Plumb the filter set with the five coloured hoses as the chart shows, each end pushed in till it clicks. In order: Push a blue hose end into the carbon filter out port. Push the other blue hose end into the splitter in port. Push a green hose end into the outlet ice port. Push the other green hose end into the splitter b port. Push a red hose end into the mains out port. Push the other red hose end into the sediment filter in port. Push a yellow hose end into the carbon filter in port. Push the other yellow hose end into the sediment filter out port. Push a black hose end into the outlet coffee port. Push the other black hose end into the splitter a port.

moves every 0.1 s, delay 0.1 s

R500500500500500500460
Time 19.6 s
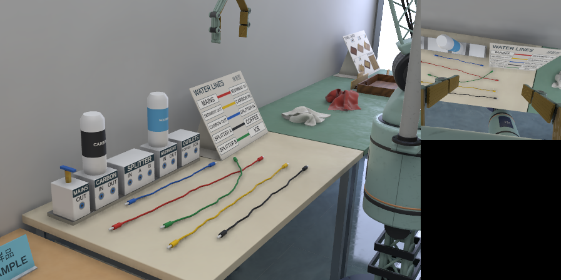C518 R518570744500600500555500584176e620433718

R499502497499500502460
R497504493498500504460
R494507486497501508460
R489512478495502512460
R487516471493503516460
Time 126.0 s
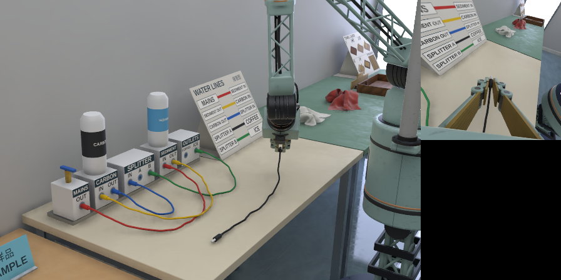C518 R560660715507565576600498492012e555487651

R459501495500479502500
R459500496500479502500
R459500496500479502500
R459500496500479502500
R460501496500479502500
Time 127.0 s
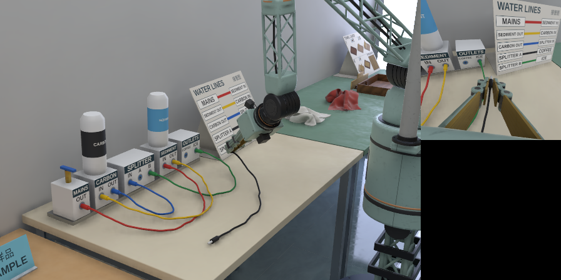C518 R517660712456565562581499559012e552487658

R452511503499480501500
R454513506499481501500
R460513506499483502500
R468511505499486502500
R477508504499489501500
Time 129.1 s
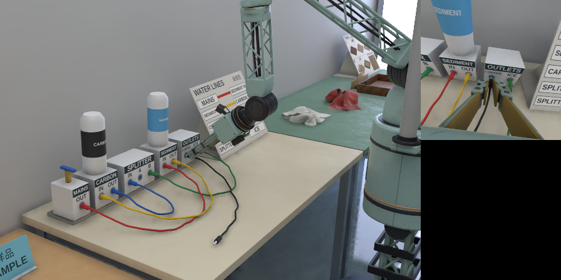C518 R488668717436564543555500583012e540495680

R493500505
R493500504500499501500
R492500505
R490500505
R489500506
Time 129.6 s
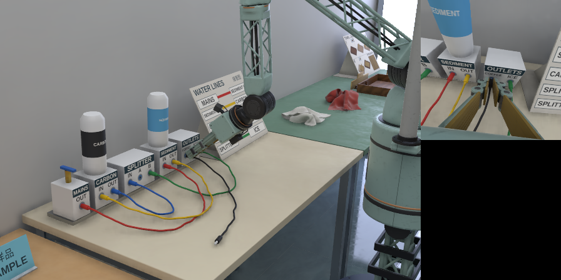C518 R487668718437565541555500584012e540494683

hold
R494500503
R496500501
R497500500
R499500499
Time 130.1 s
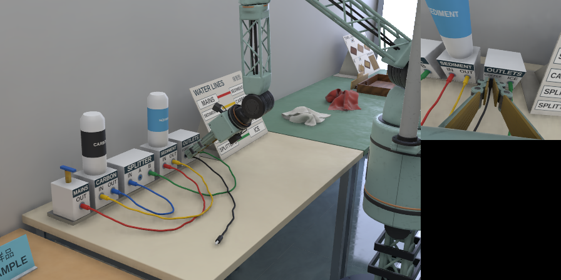C518 R486667718437565542555500584012e540494683

R501500499
R502500498
hold
hold
R501500499499500499517
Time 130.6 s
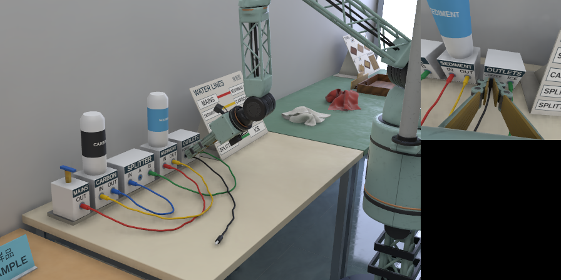C518 R486668718436564543555500583012e539496682

R500500500
hold
R500499499
R502495498499500498500
R505490496498499497500
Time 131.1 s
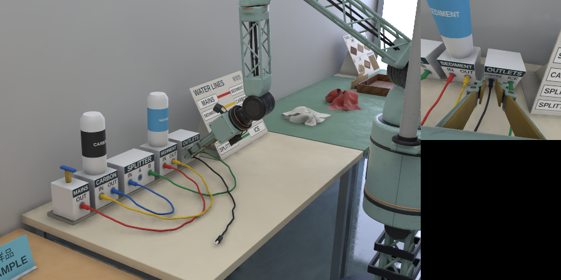C518 R486667718436565542555500584029e541494682

R508483490497495496500
R510479483497491495500
R512481473497486495500
R512487464498482495500
R509494458498481497500
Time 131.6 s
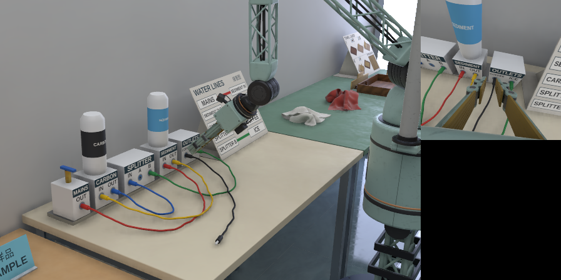C518 R490659710436570532544500590029e549482684

R508497454498481499500
R508500453499480500500
R508501452499480500500
R507501452498480499500
R507501452498480499500
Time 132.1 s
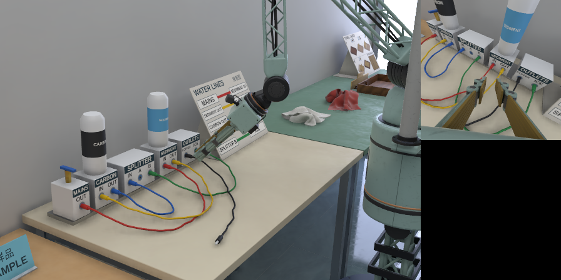C518 R495657687431572510512498599029e554478678

R507500452498479500500
R507500452498479500500
R507501453498479499500
R508500452498479499500
R507500452498479500500
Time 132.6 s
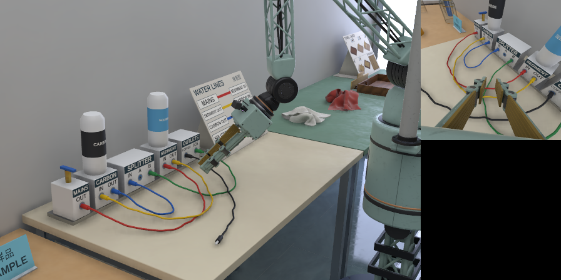C518 R499657661432572486478498597029e555478673

R507500452498479500500
R507501452498479499500
R508501452498479499500
R508500453498479499500
R507500453498479499500
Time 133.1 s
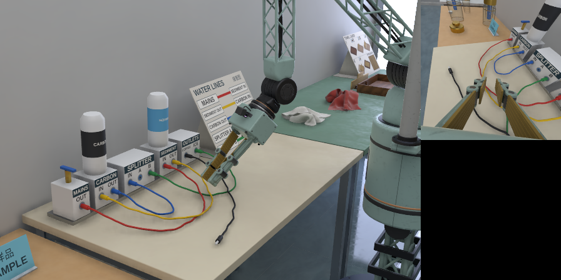C518 R504657633443572462443498582029e557478667

R507501453497479499500
R507504452497479500500
R507509454496480501500
R507512456495480502500
R506515462494481502500
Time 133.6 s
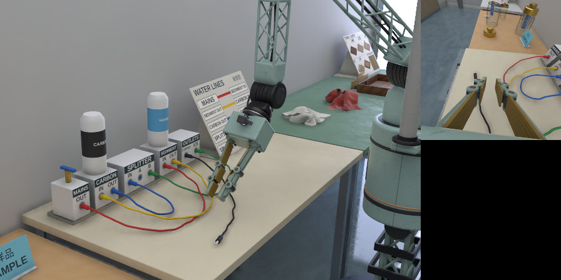C518 R508660609459571443418499557029e554484661

R506515468493483502500
R504512476494487501500
R503509483495490501500
R502505491
R501503496498497500500
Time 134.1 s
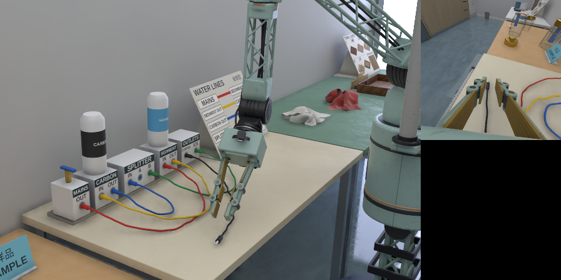C518 R510665595471566430407499538029e548493659

hold
hold
hold
hold
R499505499
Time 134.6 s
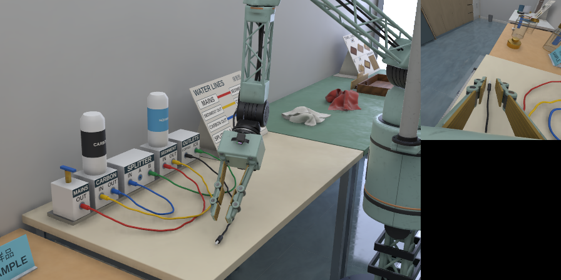C518 R510666594473565429406500535029e546494660

R499510497
R498518495
R498522494499499500500
R499522495
R499517497
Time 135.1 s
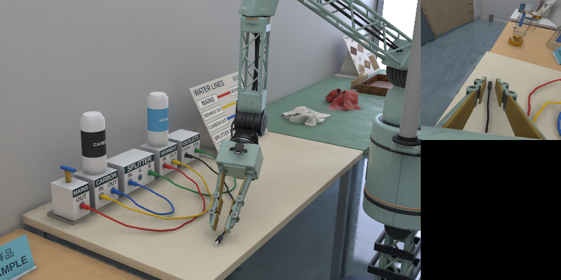C518 R509675592474564428406501534029e541503657

R500510499
R500505500
hold
hold
hold
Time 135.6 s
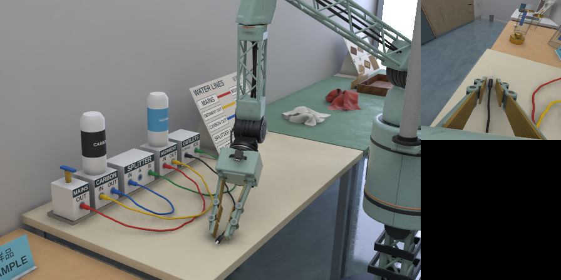C518 R509678592474564428406500534029e540506656

R500500500500500500471
hold
hold
hold
hold
hold
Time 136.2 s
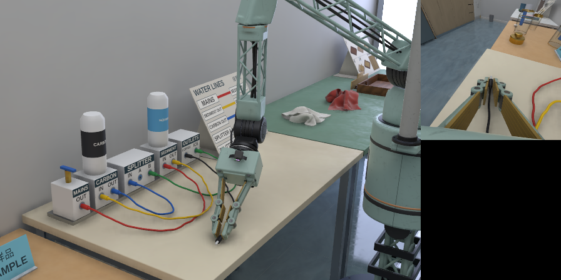C518 R509678592474564428406500534012e540506656

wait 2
R500495500500501500500
R499488501500502500500
R497479504501506500500
R494473508501511500500
R491471514501515500500
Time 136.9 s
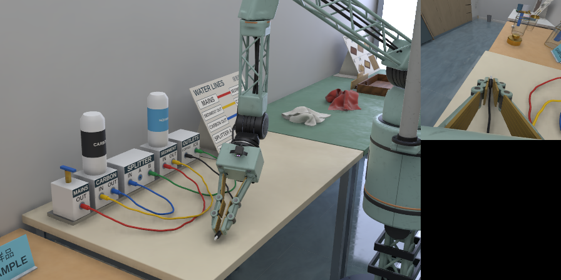C518 R508672593470564430408501540012e545498656

R487472520500518501500
R484478523500519501500
R483485524501519501500
R482493525501520500500
R483497525501520500500
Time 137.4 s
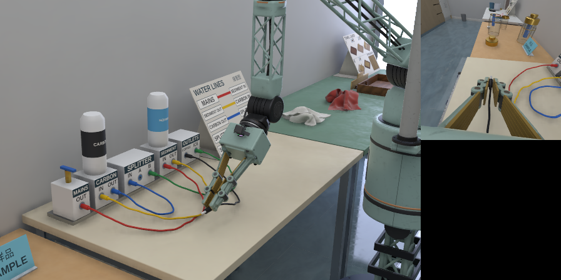C518 R501660604450564442425501566012e552488656

R483500525501520501500
R483500525502521501500
R482500525502521501500
R482500525502521501500
R482501524502521501500
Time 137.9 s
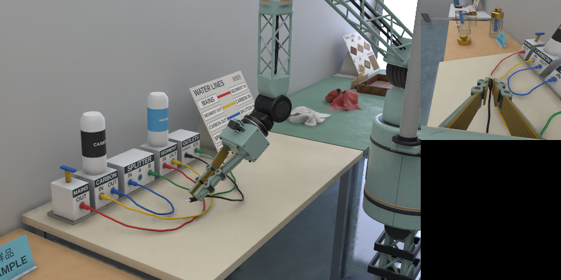C518 R492660617433564462452502588012e555487652

R483500524502521501500
R483500525502521501500
R482500525502521501500
R482500524502521501500
R482500524502521501500
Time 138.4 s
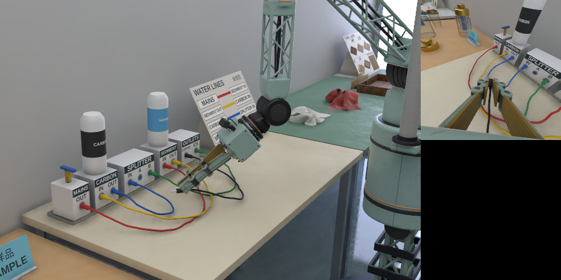C518 R482660630424564488485501599012e557488646

R483500524501520500500
R482501524501520500500
R481501525502520500500
R479503526502520501500
R477507528501520501500
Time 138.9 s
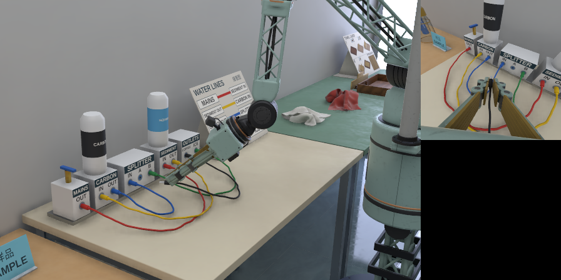C518 R473660642425565512516501599012e557489644

R474511529501520501500
R473513528501518500500
R475513525501515500500
R480510519501512501500
R486508514501509501500
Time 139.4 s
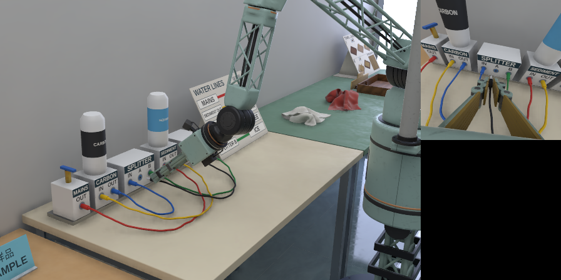C518 R459666658434565537549500587012e549500644

R492504508501505501500
R495502504
hold
hold
hold
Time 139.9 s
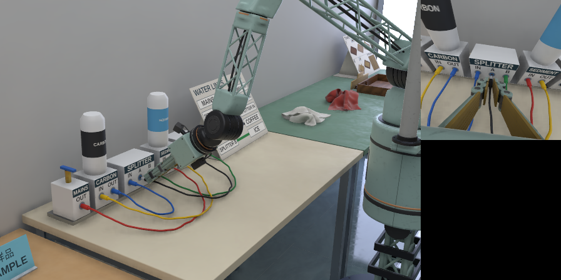C518 R455667661436564542555500584012e547503644

hold
R499500501500501500500
R497500503
R496500504500501500500
R495500504
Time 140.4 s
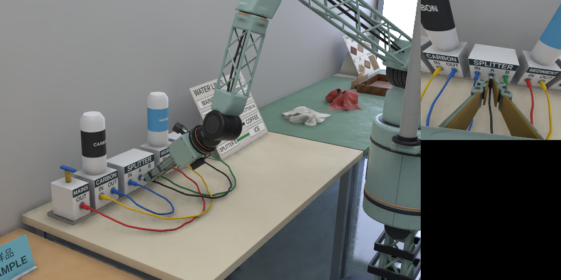C518 R455667662436564543556500583012e547503644

R495500503
R495500503
R495500503
R494500503
R493500504
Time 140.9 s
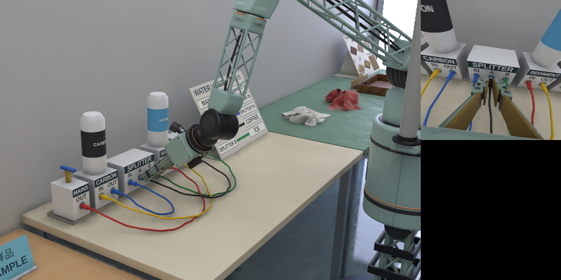C518 R452667663436564543556500583012e546504646

R494500504
R493500504
R492500505
R491500506
R490500507
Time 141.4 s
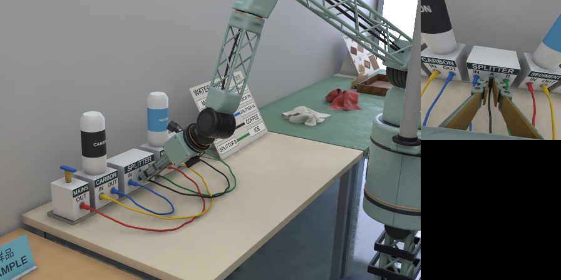C518 R451667664437565542556500583012e545503647

hold
R494500504
R496500503
R498500502
R500500501
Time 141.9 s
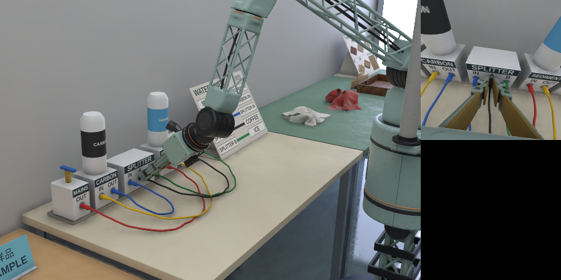C518 R451668664436565542555500583012e545503647

R501500500
R502500500
hold
hold
R501500501500501499516
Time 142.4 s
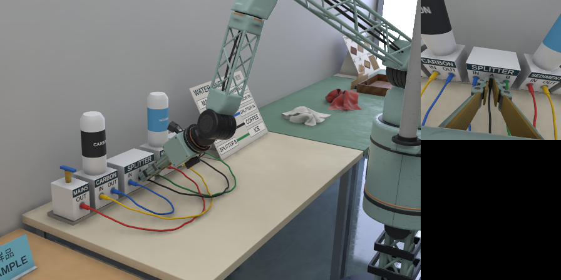C518 R451668664435564542555500583012e545504647

R500500501
R500500501
R500499500
R500494500
R501489499
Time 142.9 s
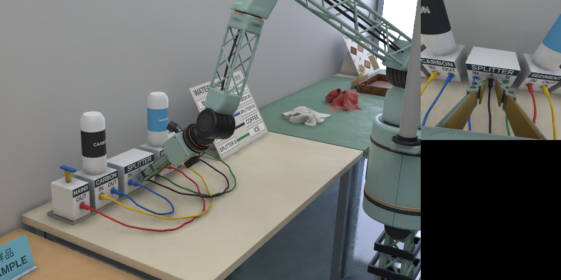C518 R451667664436564543556500583028e545504647

R506481497
R512474493
R519466487
R525464482500500500540
R530464480500500500540
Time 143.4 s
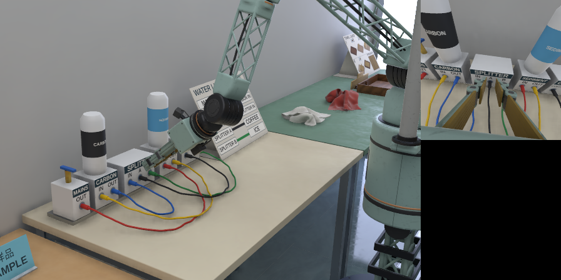C518 R457654660436564542555501583028e552494647

R531465480500501499540
R528471481501501499540
R523477484501501499540
R517487488501501499540
R512493492500501499528
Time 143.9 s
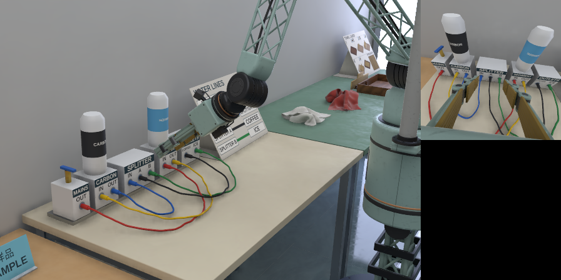C518 R472638650436564542555501584092e570477642

R507498495
hold
R500500499
hold
hold
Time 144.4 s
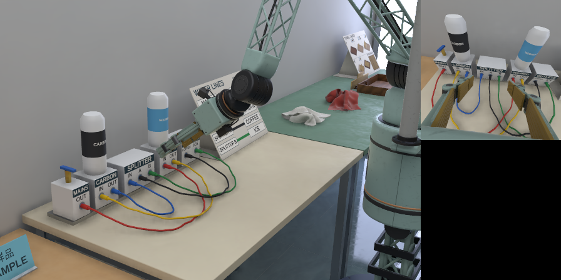C518 R474637649436565542555500583105e571477641

hold
hold
hold
hold
hold
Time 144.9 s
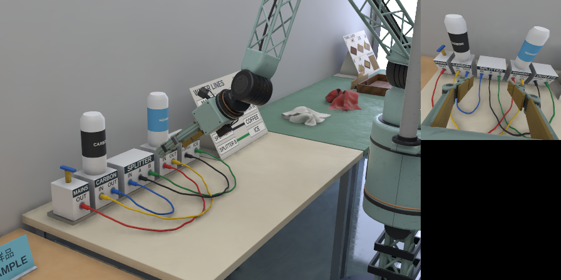C518 R474637649436565542555500583105e571477641

hold
hold
hold
hold
hold
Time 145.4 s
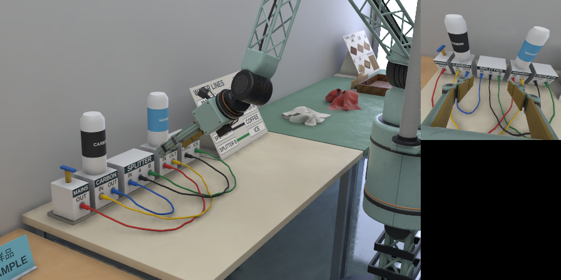C518 R474637649436565542555500583105e571477641

done
